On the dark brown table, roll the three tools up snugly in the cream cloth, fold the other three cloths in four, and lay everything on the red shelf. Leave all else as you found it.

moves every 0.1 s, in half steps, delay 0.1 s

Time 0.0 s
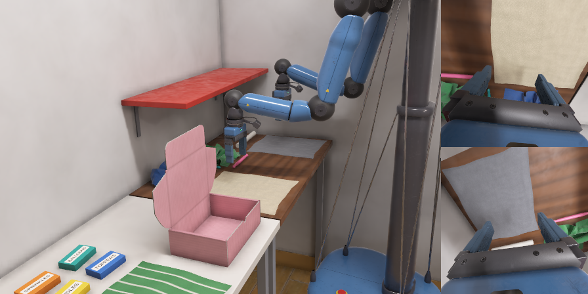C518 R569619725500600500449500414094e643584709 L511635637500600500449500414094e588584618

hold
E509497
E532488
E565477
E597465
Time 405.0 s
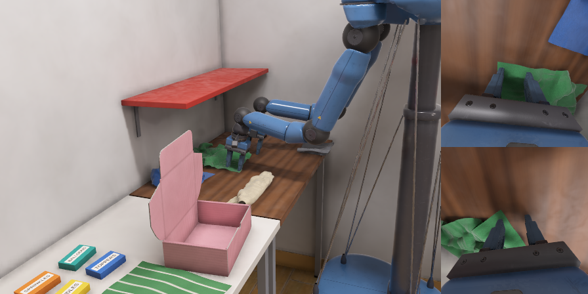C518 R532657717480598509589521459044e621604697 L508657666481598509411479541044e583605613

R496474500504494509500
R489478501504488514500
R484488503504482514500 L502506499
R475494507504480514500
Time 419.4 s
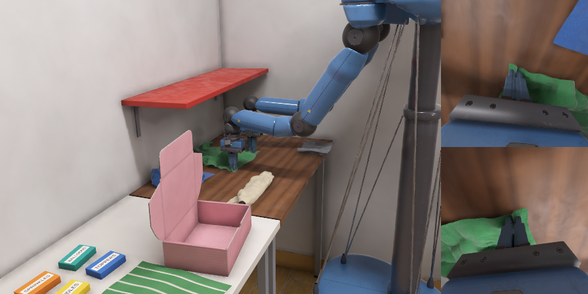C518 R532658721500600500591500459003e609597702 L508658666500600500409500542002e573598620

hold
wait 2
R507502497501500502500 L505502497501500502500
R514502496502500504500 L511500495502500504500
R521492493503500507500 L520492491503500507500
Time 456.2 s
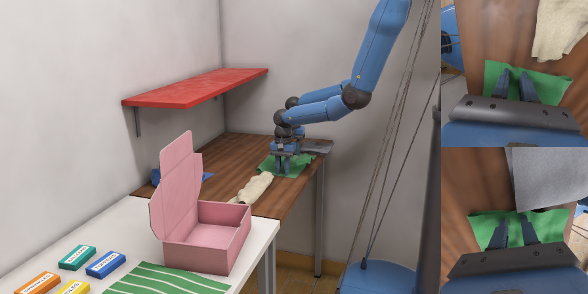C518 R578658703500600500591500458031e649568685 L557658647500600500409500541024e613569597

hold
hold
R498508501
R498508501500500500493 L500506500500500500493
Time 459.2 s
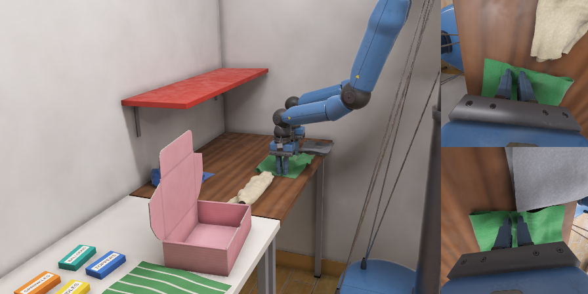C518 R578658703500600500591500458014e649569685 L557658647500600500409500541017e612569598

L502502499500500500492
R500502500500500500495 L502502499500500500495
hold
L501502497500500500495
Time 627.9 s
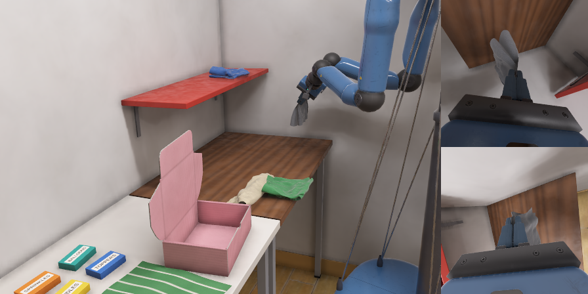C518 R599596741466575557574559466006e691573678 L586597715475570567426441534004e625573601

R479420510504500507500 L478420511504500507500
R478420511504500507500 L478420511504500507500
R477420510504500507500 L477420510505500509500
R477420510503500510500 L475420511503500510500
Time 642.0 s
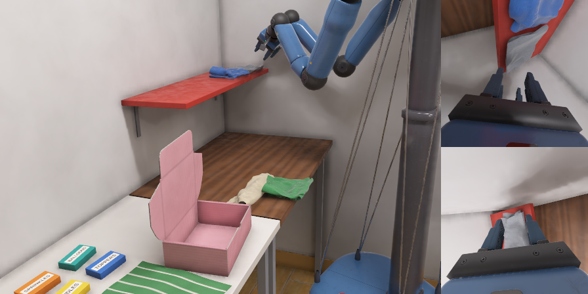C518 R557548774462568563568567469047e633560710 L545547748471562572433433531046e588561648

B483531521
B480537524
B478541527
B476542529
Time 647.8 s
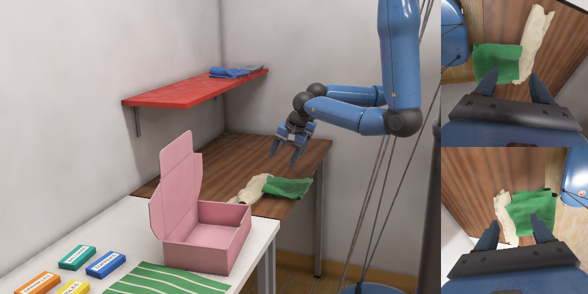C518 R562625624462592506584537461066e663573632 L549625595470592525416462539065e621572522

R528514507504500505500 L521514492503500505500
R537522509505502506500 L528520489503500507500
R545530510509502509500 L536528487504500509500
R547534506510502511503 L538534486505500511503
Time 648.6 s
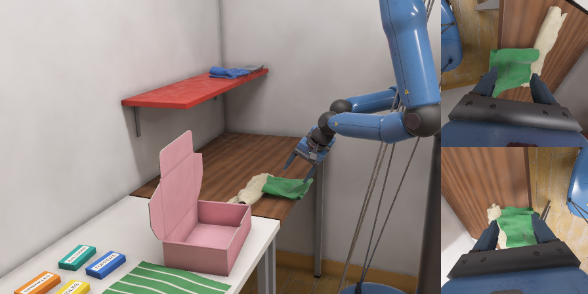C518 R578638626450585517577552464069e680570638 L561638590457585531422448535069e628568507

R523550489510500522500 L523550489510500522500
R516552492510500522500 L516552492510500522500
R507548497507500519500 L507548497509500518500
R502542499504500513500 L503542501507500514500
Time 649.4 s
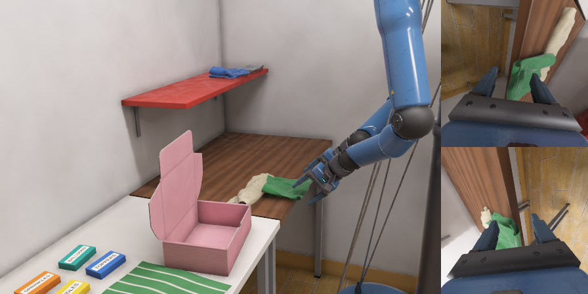C518 R582655623433570525563572471069e678570645 L566655588440569539437428529069e619567502

hold
hold
R496500502501500502500 L496500502501500502500
R493500503502500504500 L492500502502500504500
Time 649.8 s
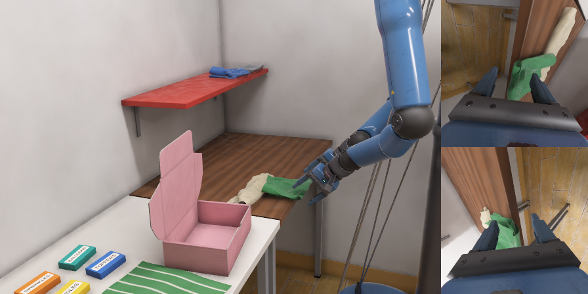C518 R582655623433570525563572471069e678570645 L566655588439569539437428529069e619567502

R487500506503500505500 L487502504503500505500
R482502509503500507500 L482502509503500505500
R478502510503500507500 L478502510503500507500
R477502511503500507496 L475502512504500509495
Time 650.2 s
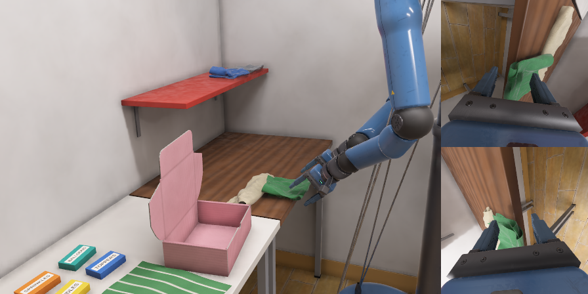C518 R579656625430566527560575473069e676570643 L563655589437566540440425528069e619568504

R477502511503500507500 L477502511503500507500
R480502510503500505495 L480502510502500504500
R485500505 L487500506502500504500
R493500503501500502490 L493498503501500502490
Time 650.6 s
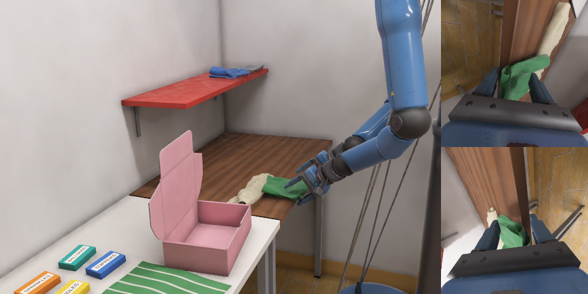C518 R574656627427562528556578474064e674571641 L558656592434562542443422526064e620569509

R498498501 L500498500
R504496498500500500489 L504496498500500500489
R505496497 L505496497
R505496497500500500490 L505496497501500502490
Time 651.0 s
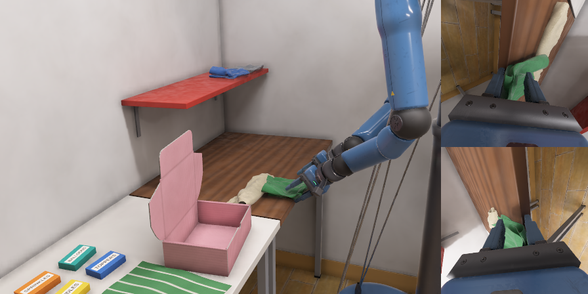C518 R574656627426562528556579474043e674571640 L558655592433562542444422526043e620569509

R507498497 L507498497
R505496497500500500491 L505496497500500500491
R505498497 L505498497
R505498497500500500492 L505498497500500500492
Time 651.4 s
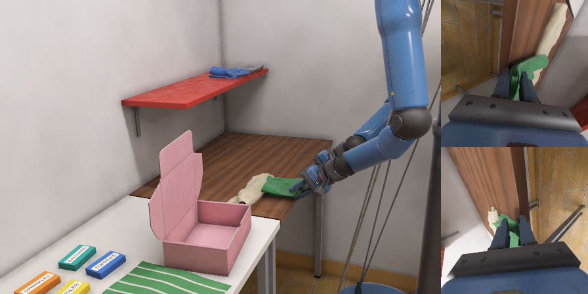C518 R575655627426562528556579474024e675571641 L559655591433561542444421526024e620569508

R505498497 L504498498
R505498497 L504498498
R504500498 L505500497
R504500498 L505500497
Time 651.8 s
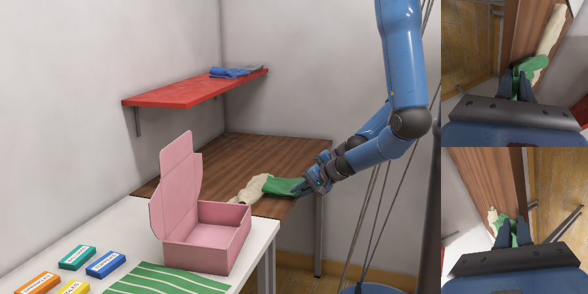C518 R577655626426562528556579474016e675571642 L560655590433561542444421526016e619569506

hold
R502500499
R500500500500500500492 L500500500500500500492
R500500500500500500492 L500500500500500500492
R500500500500500500492 L500500500500500500492
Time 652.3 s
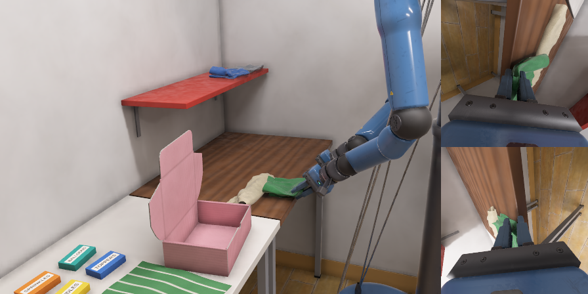C518 R577655626426562528556579474016e675571642 L561655590433561542444421526016e619568506

hold
L500500500500500500495
R500498500500500500495 L500500500500500500495
L500500500500500500495
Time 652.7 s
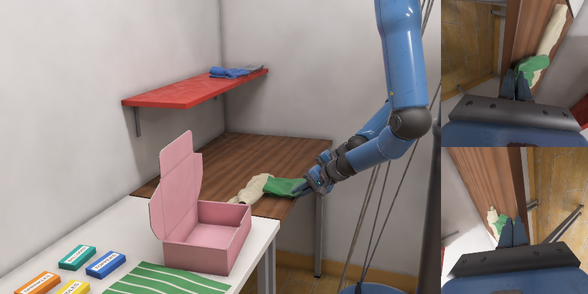C518 R577655626426562528556579474003e675571642 L561655590433561542444421526008e619568506

hold
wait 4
R504500498
R507502497
R509500496
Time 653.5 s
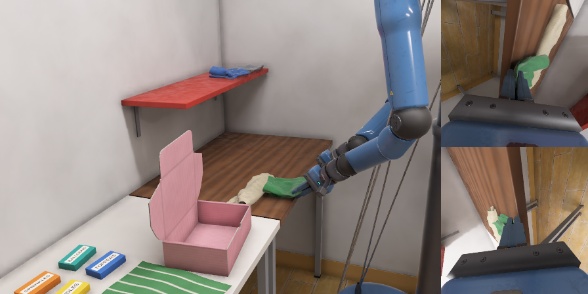C518 R577655626426562528556579474003e675571643 L561655590433561542444421526008e619569506

R509500496
R509500496
R511500495
R509500496
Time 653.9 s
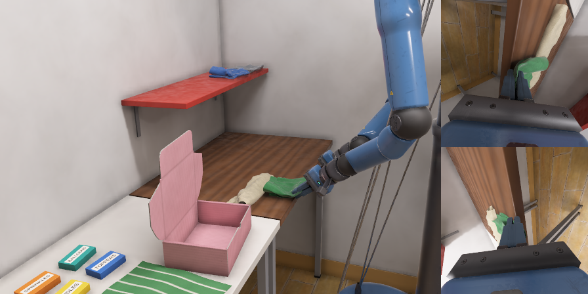C518 R580655624426562528556579474003e675571644 L561655590433561542444421526008e619569506

R507500497
R505500497
R504500498500500500516
hold
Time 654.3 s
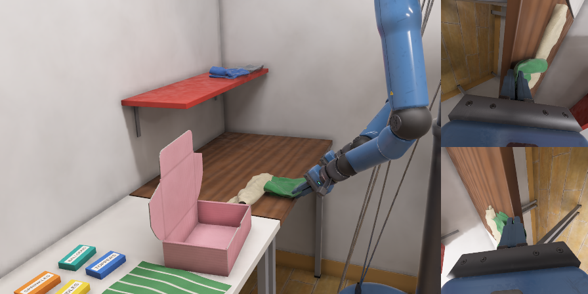C518 R581655624426562528556579474003e675570645 L561655590433561542444421526008e619569506

hold
hold
R500498500500500500517
R495498503
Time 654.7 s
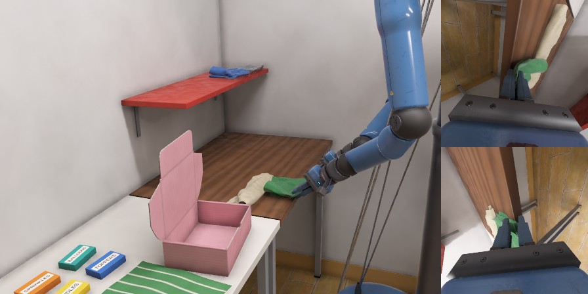C518 R581655624426562528556579474025e675570645 L561655590433561542444421526008e619569506

R491500504500500500520
R491502504
R493504503500500500517
R493504503
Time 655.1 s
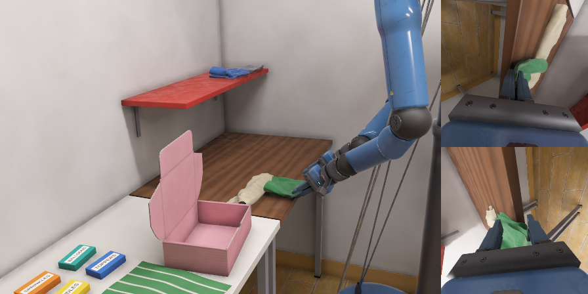C518 R579655625426562528556579474059e675571644 L561655590433561542444421526008e619569506

R492504502500500500504
R490504494
R488504484
R485502478498498501500
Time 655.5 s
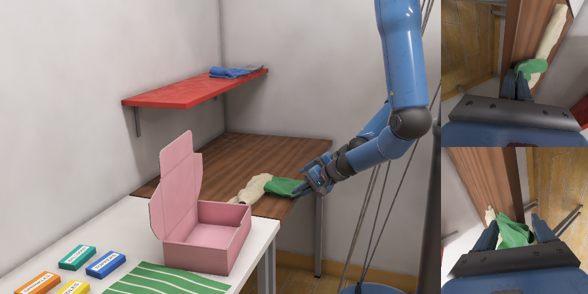C518 R577656624426562528556579474070e674571643 L561655590433561542444421526008e619569506

R485502478
R491500486
hold
hold
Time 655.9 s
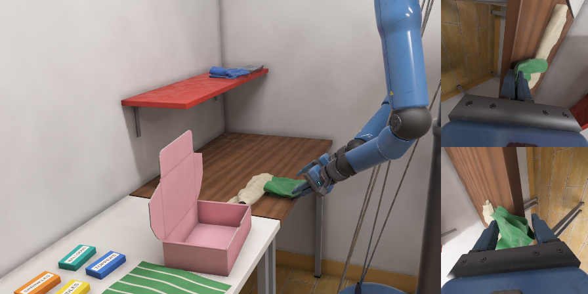C518 R575657620426562527556579474070e670572641 L561655590433561542444421526008e619569506

hold
R503500507
R507500514500500500494
R509498518
R507496519502502499490
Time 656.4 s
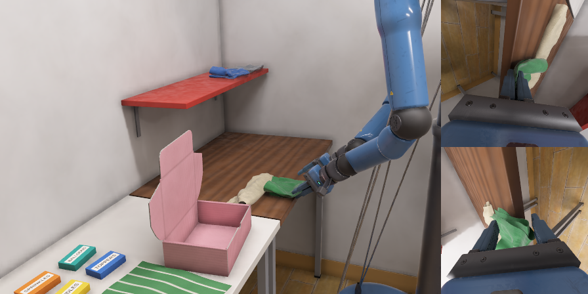C518 R576657622426562527556579474070e673571642 L561655590433561542444421526008e619569506

R505498515
R505498511501502502494
R503496505
R503494501500500500489
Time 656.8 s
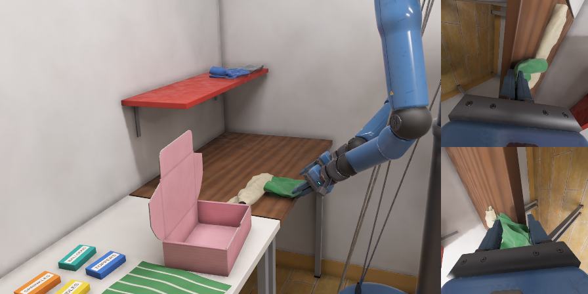C518 R577656625426561528556579474054e674571642 L561655590433561542444421526008e619569506

R504496498
R505498497500500500490
R507498497
R507498497500500500492
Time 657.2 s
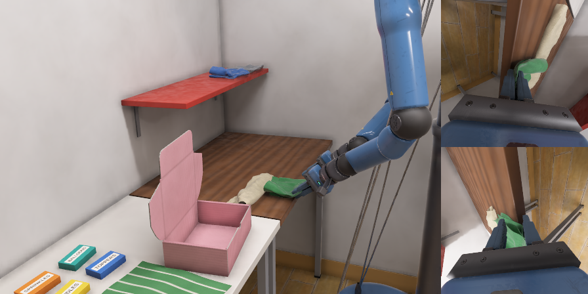C518 R578656625426561528556579474032e675571643 L561655590433561542444421526008e619569506

R507498497
R505498497500500500492
R504498498
R504498498
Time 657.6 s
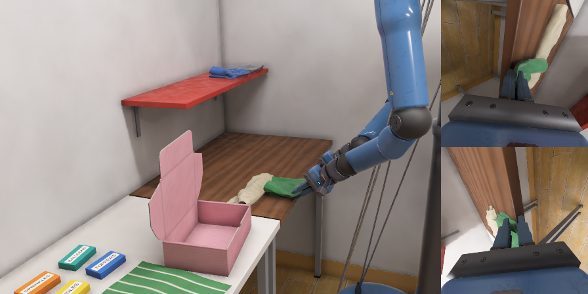C518 R579655624426561528556579474016e675571644 L561655590433561542444421526008e619569506

R505500497
R505500497
hold
hold
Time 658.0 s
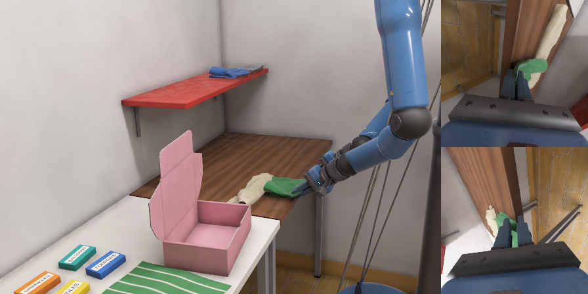C518 R580655624426561528556579474016e675571645 L561655590433561542444421526008e619569506

R500500500500500500484
hold
hold
hold
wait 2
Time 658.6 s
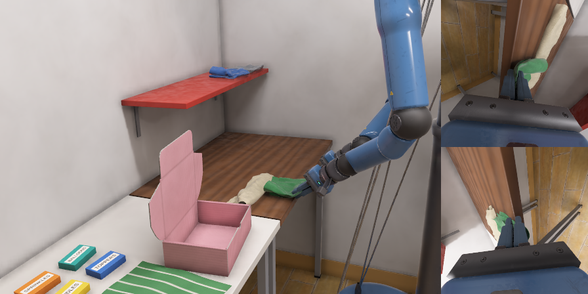C518 R580655624426561528556579474003e675571645 L561655590433561542444421526008e619569506

hold
hold
R498494501 L500496500
R498488501499500498500 L500490500499500498500
R497478504498500496500 L498482501498500496500
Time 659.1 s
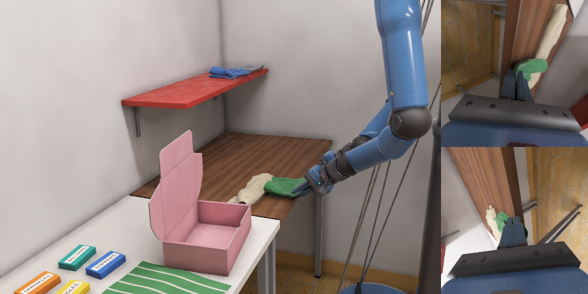C518 R580655624426561528556579474002e675571645 L561655590433561542444421526008e619568506

R493468503497500495500 L496476502497500495500
R491460504497500495500 L495468504497500495500
R489456505497500493500 L494462505497500493500
R487456506496500491500 L491462504496500491500
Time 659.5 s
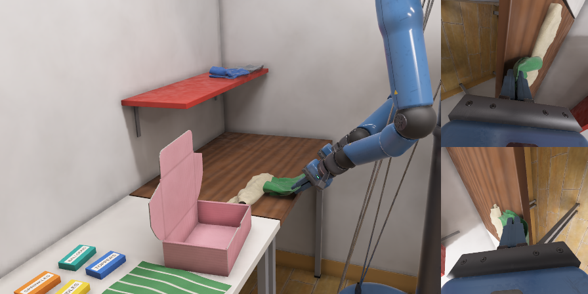C518 R579648625429565527559576472002e679570645 L560649591436565541441424527008e621567504

R486456507496500491500 L488462503496500491500
R486458509497500490500 L487460506496500491500
R484458508497500488500 L486458507495500489500
R482456509495500489500 L482456509495500489500
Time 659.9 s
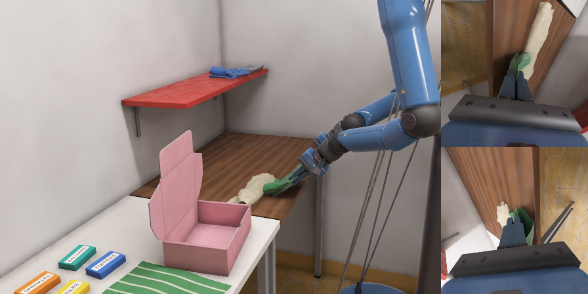C518 R576638626434571525564571470002e683569644 L558641592441570539436429530008e625567504

R482458509495500489500 L482458509495498489500
R484458508495500489500 L484458508495500489500
R484458508495500489500 L484458508495500489500
R481458507495500489500 L484458508495500489500
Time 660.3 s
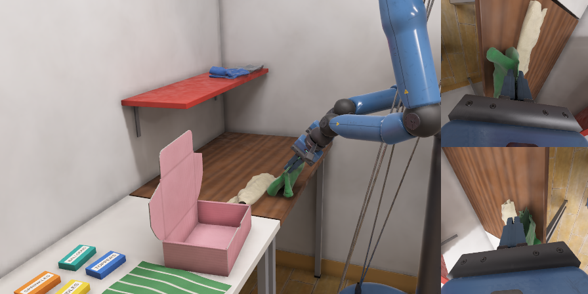C518 R572628628441578521571563467002e682570639 L554630594448578536429437533008e628568508

R481458507497500488500 L484458508495500489500
R482458509497500488500 L483460506495500489500
R482458509495500489500 L481460507495500489500
R482458509496500491500 L482458509496500491500
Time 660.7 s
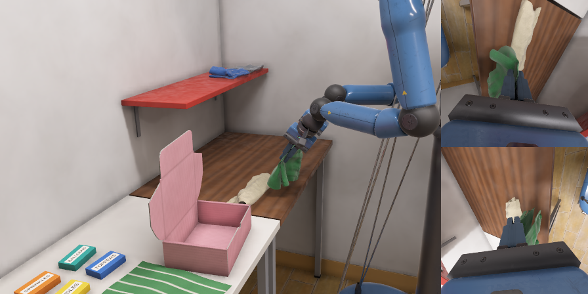C518 R568620630447583519575556466002e677571636 L551622595454582533425444535008e627569513

R482456509497500493500 L482456509497500493500
R482456509497500495500 L484458508497498495500
R484456508497500495500 L484458508497498495500
R486460507497502495500 L486462507497500495500
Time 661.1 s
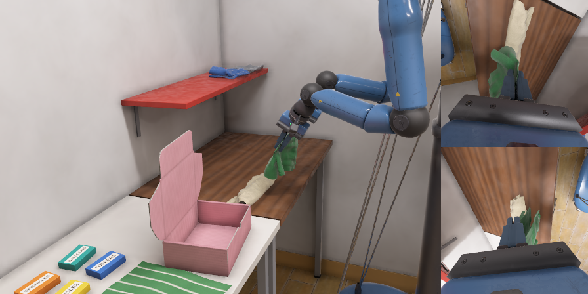C518 R564610632452586516578551464002e671572633 L547613597459586531422449536008e623571519

R487468506499502494500 L487468504497500495500
R489478505 L489476505
R493486503499500498500 L495486503499500498500
R498492501 L498492501
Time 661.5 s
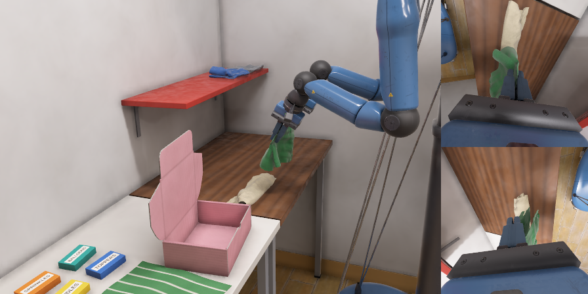C518 R561603633455588515580547463002e664573632 L544605598462588529420453537008e619572524

hold
hold
hold
hold
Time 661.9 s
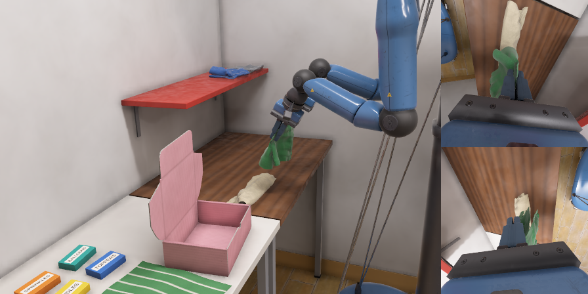C518 R561602633455588515580547463002e663573632 L543605598462588529420453537008e619572525

hold
hold
hold
hold
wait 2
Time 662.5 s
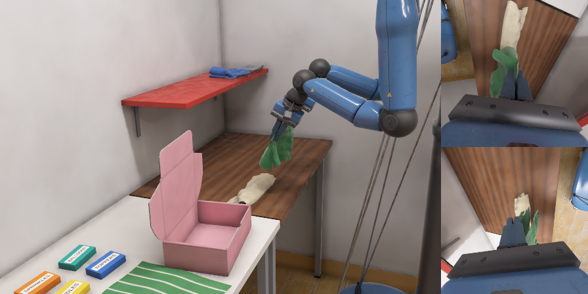C518 R561602633455588515580547463002e663573632 L543605598462588529420453537008e619572525

R499492503 L499492503
R496480506501500502500 L496480506501500502500
R491464513503500505500 L491464513503500505500
R489448519504500509500 L487448519504500509500
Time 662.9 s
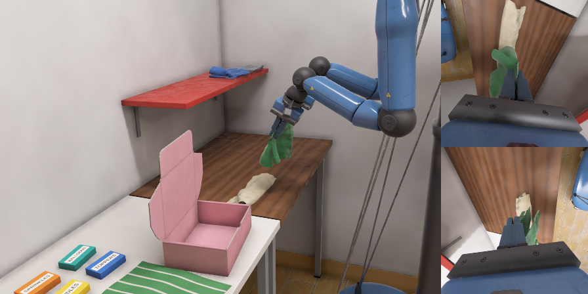C518 R561599634454588516580548463002e663573632 L543602599461587530420452536008e618573525

R487436524505500511500 L485434525505500511500
R484428527505500511500 L483428528503500512500
R482426531505500511500 L482426531505500511500
R480428532506500513500 L480426532505500511500
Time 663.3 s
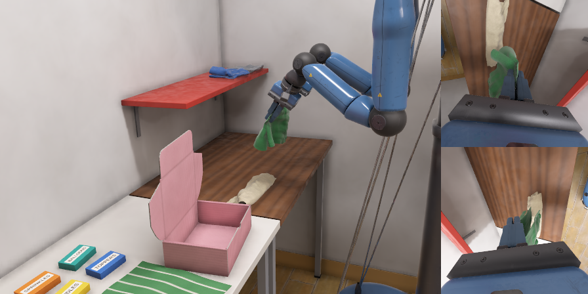C518 R557584640447583518575556465002e659573632 L539587605454582533425444535008e614573530

R481428534506500513500 L480428532505500511500
R482428533505500511500 L481428534506500513500
R483428535505500511500 L482426535506500513500
R482428535505500511500 L482426537505500511500
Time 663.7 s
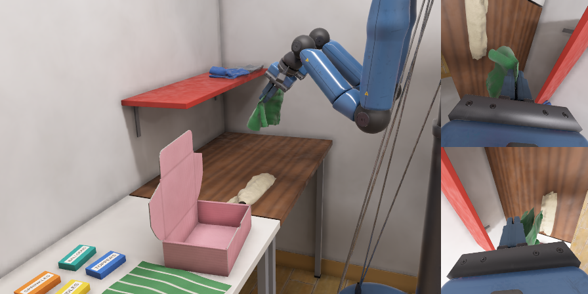C518 R553566648439576522569564468002e649573632 L534569613446576537431435532008e605573541

R480428536505500511500 L481428538505500511500
R479428539505500511500 L479428539505500511500
R480430541505500511500 L478430542505500511500
R478432542506500513500 L476432543505500511500
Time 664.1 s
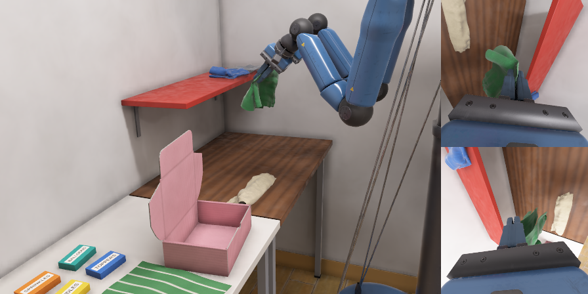C518 R549552656434571524565570470002e640572634 L531554621441570539436429530008e598571551

R476436543506502513500 L476436543505500511500
R474440543505502511500 L474440543505500511500
R471442545504500509500 L470442548504500509500
R468444549503500507500 L466442550503500507500
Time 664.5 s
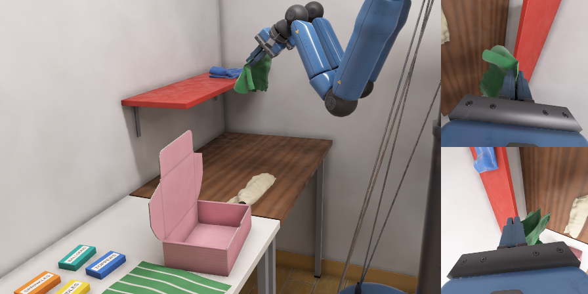C518 R543538665429564527558576473002e628569638 L525541631435564541441424527008e591566564

R461446552503500507500 L461444552503500507500
R457448554503500507500 L457448554503500507500
R455456555503500507500 L455456555503500507500
R455466555503500507500 L453464554503500507500
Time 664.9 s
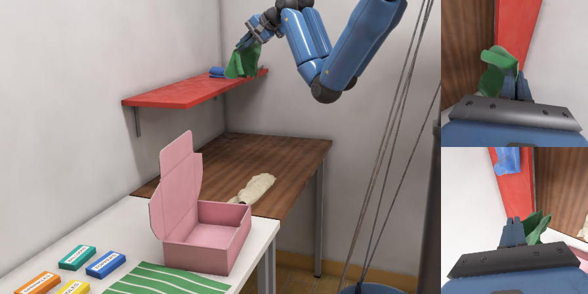C518 R533526678425560529554580475002e613561648 L514528644432559543446420525008e581556579

R453478554503500507500 L453478554503500507500
R451488555 L451488555
R448492554502500504500 L448494554504500503500
R445496555503500505500 L445496555504500505500
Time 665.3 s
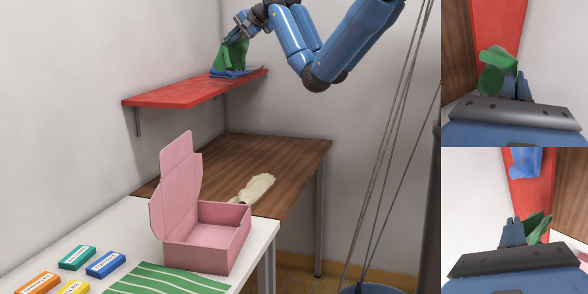C518 R522523691423557529552582476002e607555654 L503524657430556543448418524008e575549586

R443498556 L443498556
R440498555502502504500 L441498557502500504500
R439496554503502505500 L439498554502500504500
R437498550503500505500 L437500548502502504500
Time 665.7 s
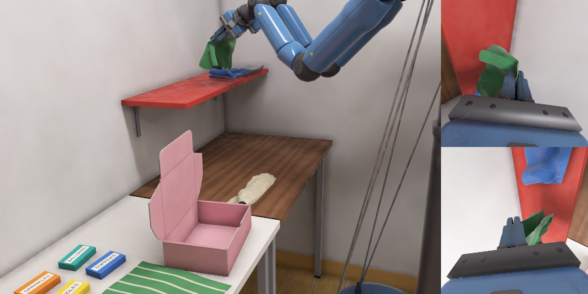C518 R510522702422554531549584477002e603551659 L491524668428554544450416523008e571543590

R433502545 L432502548503502505500
R428506544502500504500 L429506547
R428512544503500505500 L428512544502500504500
R431516542 L431516542504500503500
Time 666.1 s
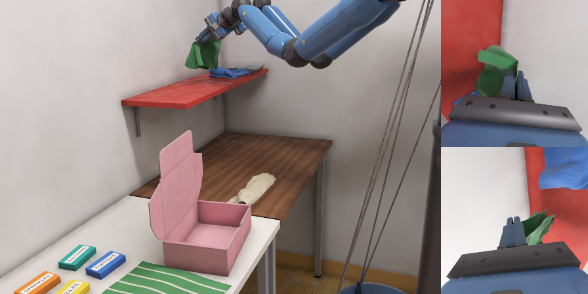C518 R495523713420552531547585478002e597543664 L476525679427552545453415522008e564532595

R445518533502500504500 L443518534504500503500
R458518524 L457518525502500504500
R468520517 L468520517
R475518512 L475520512
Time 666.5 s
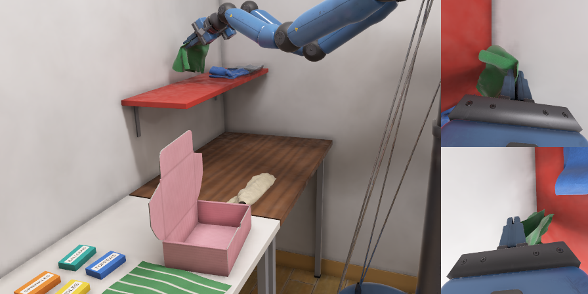C518 R482528721419550531546586479002e592535668 L463529686426550545454414521008e557517599

R481520507 L483520506
R487518502 L488518503
R493512499 L494514501
R497506499 L497508499
